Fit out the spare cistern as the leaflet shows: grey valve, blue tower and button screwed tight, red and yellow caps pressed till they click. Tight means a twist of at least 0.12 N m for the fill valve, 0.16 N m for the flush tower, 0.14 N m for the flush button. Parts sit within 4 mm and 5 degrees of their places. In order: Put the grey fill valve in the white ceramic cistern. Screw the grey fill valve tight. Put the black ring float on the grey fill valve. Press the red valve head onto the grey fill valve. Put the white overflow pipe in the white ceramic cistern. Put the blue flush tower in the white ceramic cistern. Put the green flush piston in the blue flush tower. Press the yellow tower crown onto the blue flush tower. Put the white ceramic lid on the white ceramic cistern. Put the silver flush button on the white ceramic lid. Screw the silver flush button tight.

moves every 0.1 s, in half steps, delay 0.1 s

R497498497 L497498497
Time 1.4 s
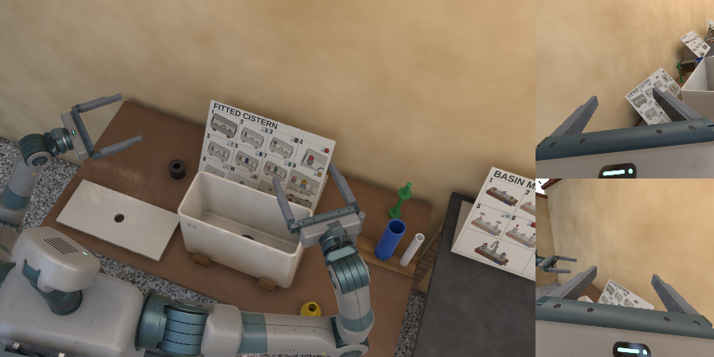C559 R529770420468507594595500532128e562848346 L413815490586507550547526415128e313880431

B499496500
B498485500
L501498498 B495470500
B493456499
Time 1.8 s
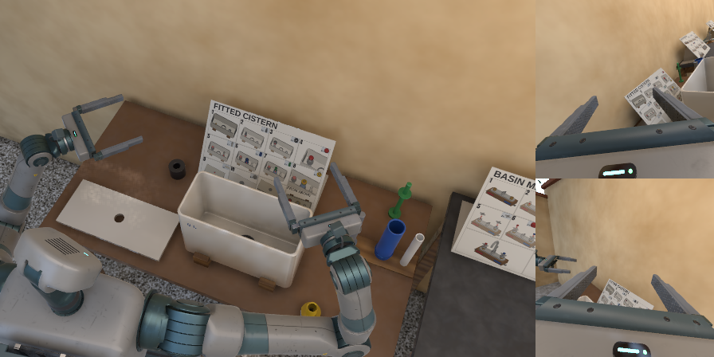C559 R531770419468507594595500532128e564849346 L415815489586507550547526415128e315880431

B491446499
B490440499
B490438499
B491442499
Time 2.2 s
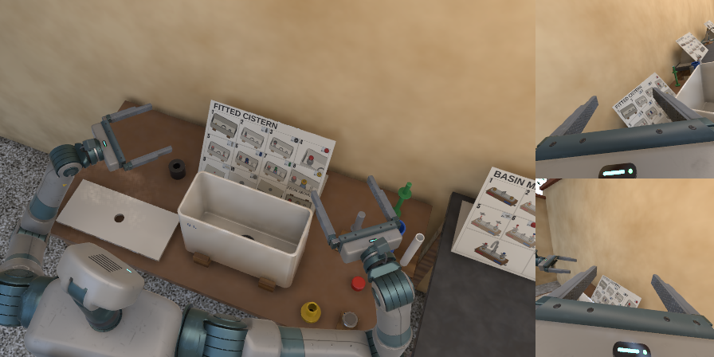C559 R554770410468507595595500532128e583849338 L438815481587507549546526415128e335880424

B492450499
B494462499
R489494501 B496476500
hold
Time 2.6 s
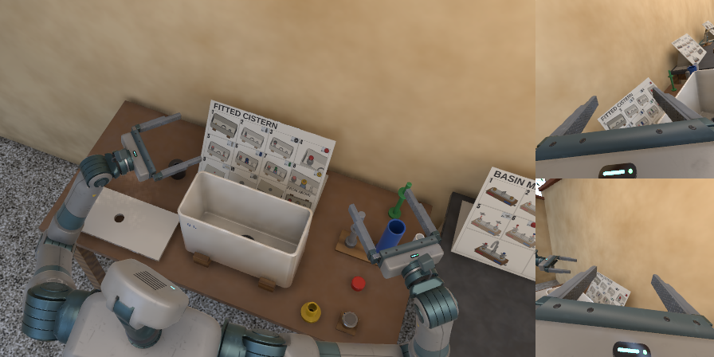C559 R573771403468507595595501532128e603848330 L457815474587507549546526415128e355880416

hold
hold
hold
hold
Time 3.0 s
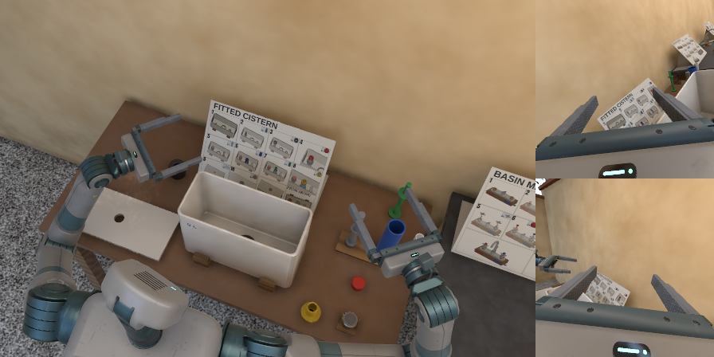C559 R572770404468507595595500532128e605848329 L456815474587507550546526415128e357880415

hold
hold
hold
hold
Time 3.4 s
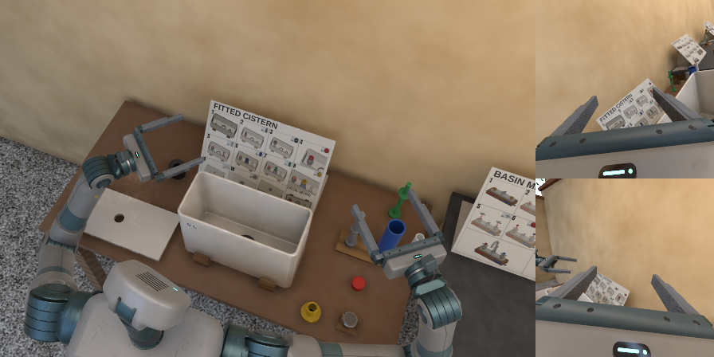C559 R573770403468507595595500532128e605848329 L457815474587507549546526415128e358880415

hold
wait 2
R496494499
R496488499e500490500 Le498498491
R497480497e500482500 L496500499e498494485
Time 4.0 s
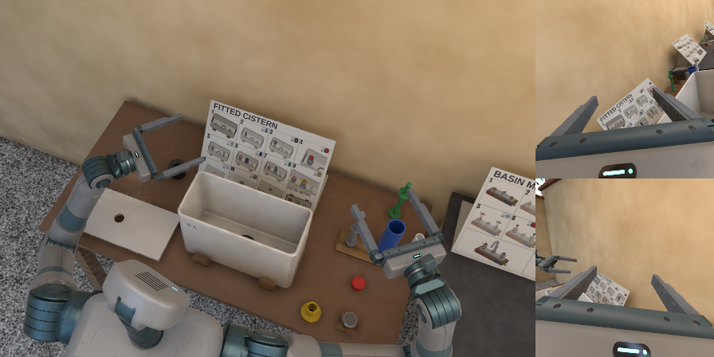C559 R573770403468507595595500532128e605848329 L457815474587507549546526415128e358880415

R497472497e498474501 Le496490478
R497466497e498468501 Le493488473
R496458499e499462502 Le492484469
R496452499e499454502 L499500498e491480464
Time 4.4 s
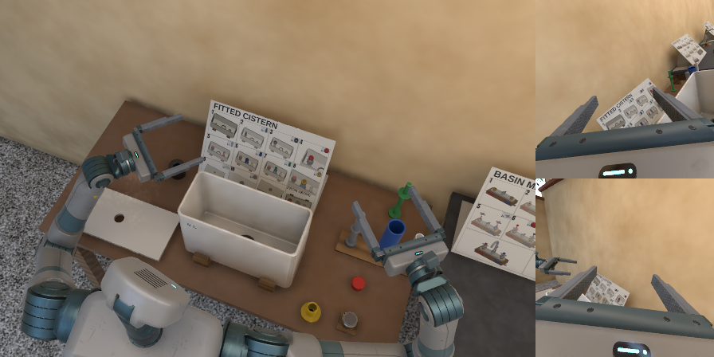C559 R573766403468507595595500532128e605845329 L457815474587507549546526415128e357879413

R497446497e499450502 Le493478460
R497442497e500446500 Le491474458
R497440497e500444500 Le492472456
R499438498e500442500 Le490470455
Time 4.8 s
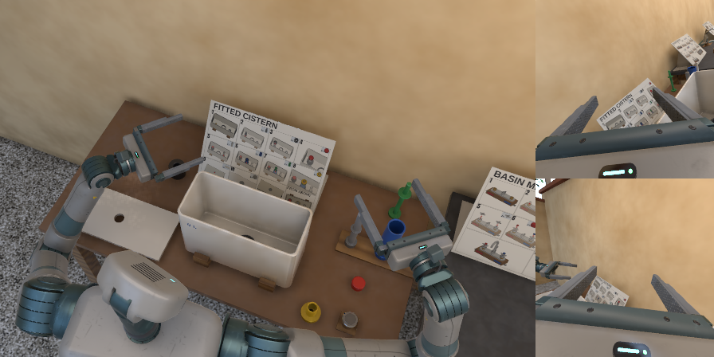C559 R573758403468507595595500532128e605837330 L457815474587507549546526415128e356875407

R498438499e500442500 Le489468457
R496440499e500442500 Le491466458
R496442499e499444502 Le491464460
R497446497e498448501 L496498499e492464462
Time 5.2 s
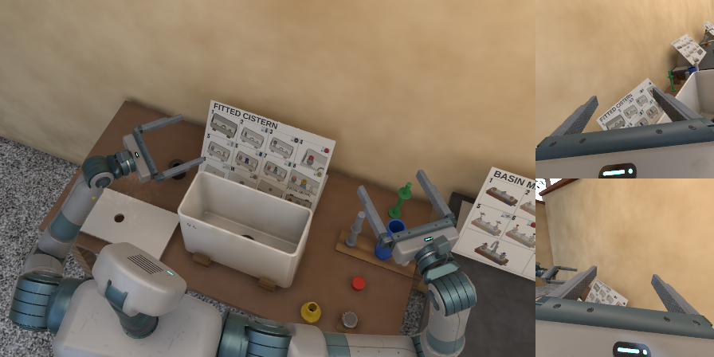C559 R573749403468507595595500532128e606828329 L457815474587507549546526415128e354871400

R497450497e498454501 Le491466466
R497454497e498458501 Le494470471
R497462497e500464500 Le494474477
R497468497e500472500 Le497480482
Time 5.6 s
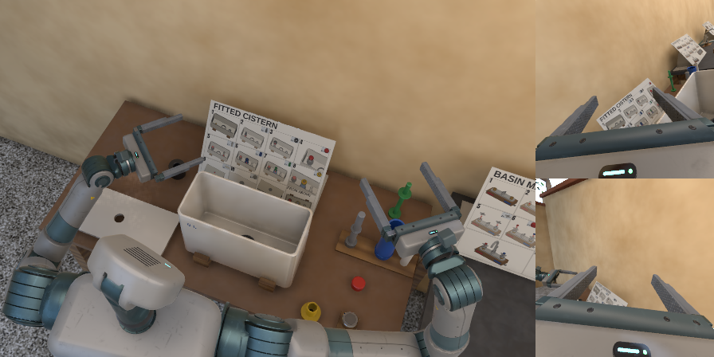C559 R573741403468507595595500532128e605820329 L457815474587507549546526415128e353865395

R496476499e500480500
L499496498
hold
hold
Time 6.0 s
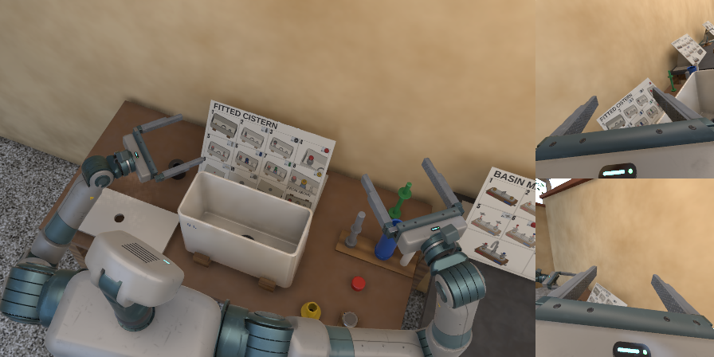C559 R573738403468507595595500532128e605816329 L457815474587507549546526415128e352863392

hold
R500520506493500494494 L490514507493498504496
R501546517487502486484 L483532516485496510490
R503580532478502475500 L473558528475494516500
R504604545471504469490 L467574536467490522493
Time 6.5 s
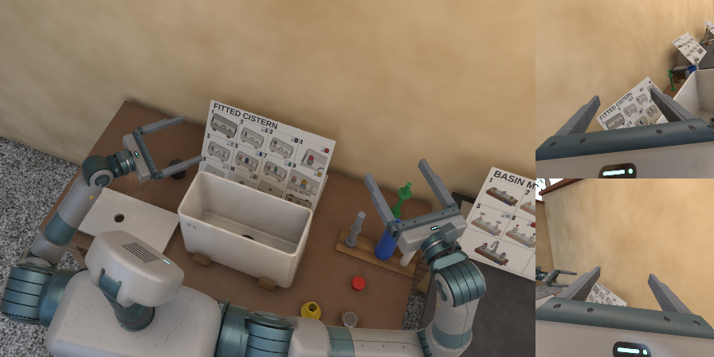C559 R573741404469510594595499532112e605817329 L456817475586510550546524415118e352862392

R506622552467504463500 L461588541462488524500
R508630552465502463489 L459594542459484526493
R510634553465502461500 L457596542459482528500
R510636551463500460490 L457598542461480528493
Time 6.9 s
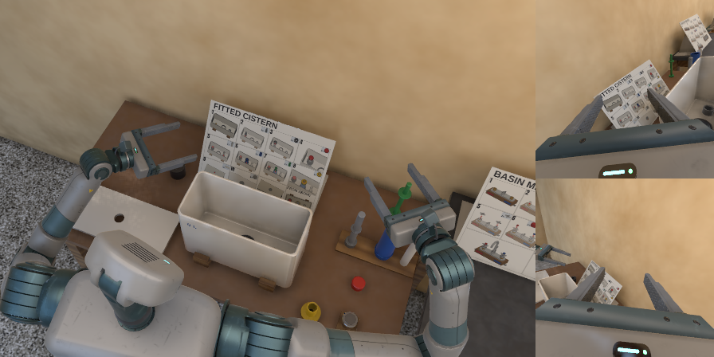C559 R575758412474530592594487531091e605818326 L451830481581529551549514414104e350860396

R510636551463500460500 L457598542461478528500
R510636551463498460489 L457598540463476529493
R510636551463498462500 L458598538465474529500
R511636549463498462489e516460496 L458598538466472530493
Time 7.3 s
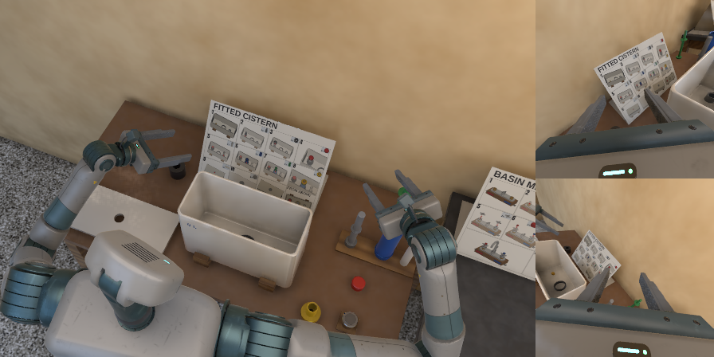C559 R576780421482551584590474535070e606816322 L445845487570551550557503418090e351857400

R511636549463498462500e517456507 L459598536468470531500
R511634549463496462493e516454523 L459598534470468531500
R512628545461494468500e512462545 L460598530472466532500
R511620541458492473500e506478568 L461598528472466532500
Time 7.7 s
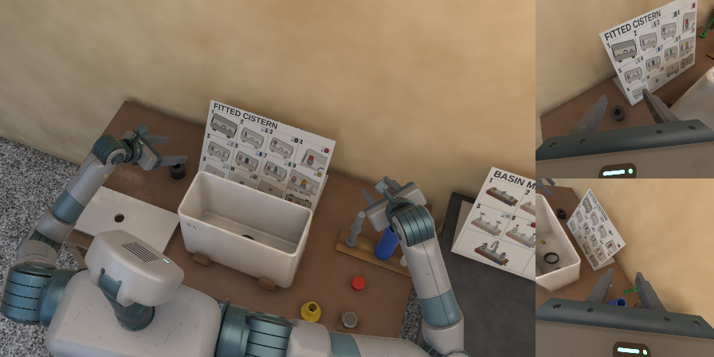C559 R578801429493570571583464543052e608810322 L439861493553570549569499427083e355855405

R509608534455490481500e496496586 L466594524471468529500
R506598529452490486500e487506602 L472592519468470526500
R503592526450488492500e485500602 L479588515466472526500
R502588523450488494500e487486598 L486582513464474523500e555476547
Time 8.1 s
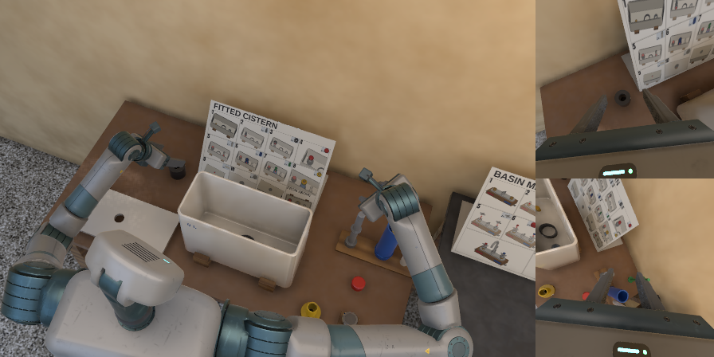C559 R580820435500585553576466555052e608808333 L434876498533584544580500440083e362855409

R500588521449488496500e488474592 L493568510469478520500e545470548
R501586517449488496500e487470590 L496552507475484516500e532470542
R500586508449488496500e487470584 L497530503e521478529
R499582502453490497500e484472577 L498514501493494504500e512488516
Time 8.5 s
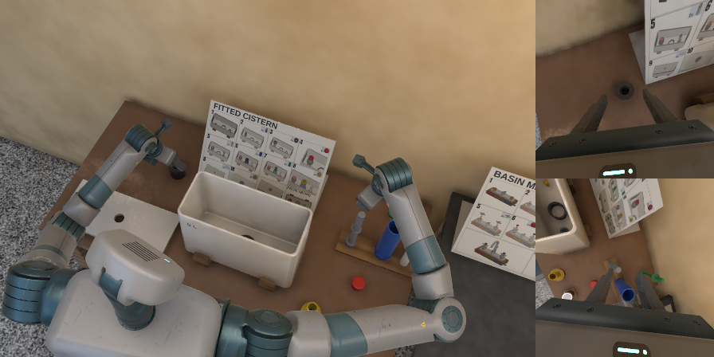C559 R581834439499596528571481568052e606805348 L433888500518593531587500451083e369851416

R500570494459492497500e487474561
R498552491469494499500e491474547
R498532491482496499500
hold
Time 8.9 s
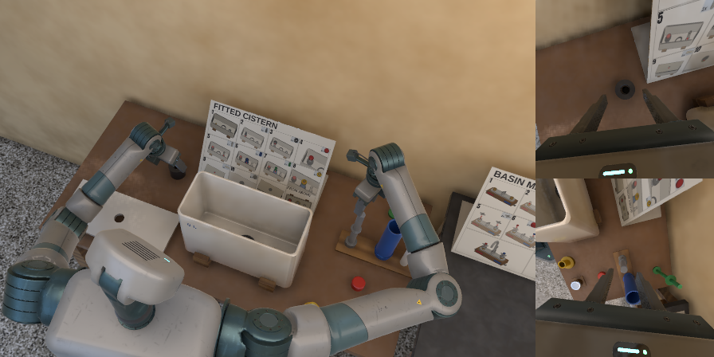C559 R581846440500600504567497574052e604800357 L433890500515595529588500453083e370850417

hold
hold
R498496499500500500500
hold
hold
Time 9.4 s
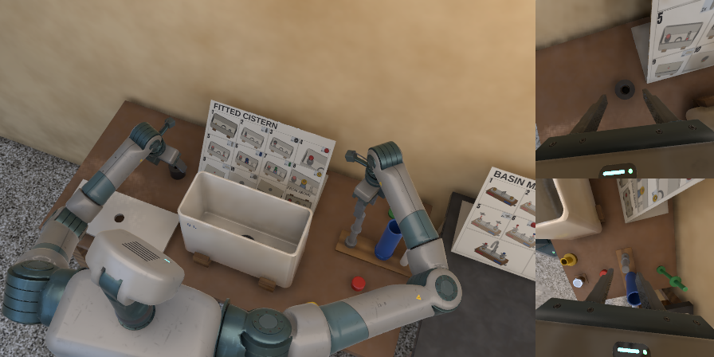C559 R581848439500600500567500575052e604799359 L433890500515595529588500453083e370850417

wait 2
R497496497 L497496497
R497494497
hold
R497496497
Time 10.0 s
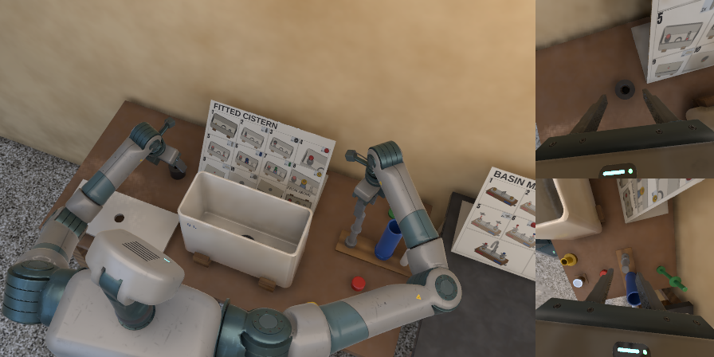C559 R581848439500600500566500575052e604799359 L433890500515595529588500453083e370850417

hold
hold
R498516499
R498536499
R500560500
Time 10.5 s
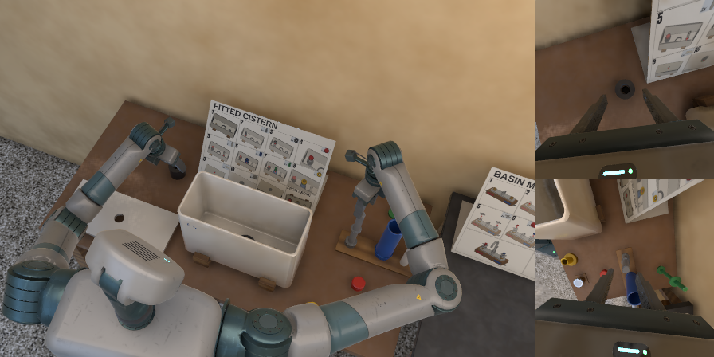C559 R581848439500600500566500575052e604799359 L433890500515595529588500453083e370850417

R499572502
R500578500
R498576499
R498568499
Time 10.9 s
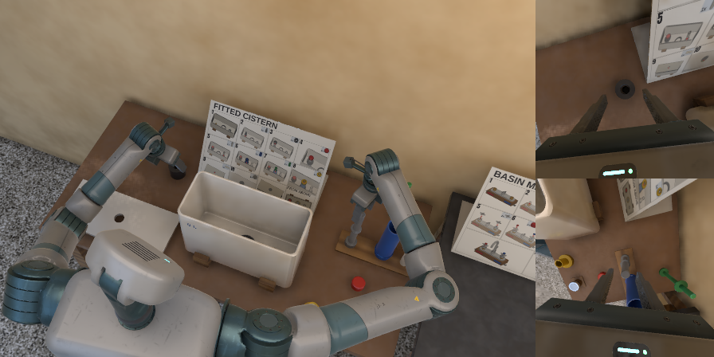C559 R581859439500600500567500575052e604803358 L433890500515595529588500453083e370850417

R496556499
R498536499
hold
R497506497
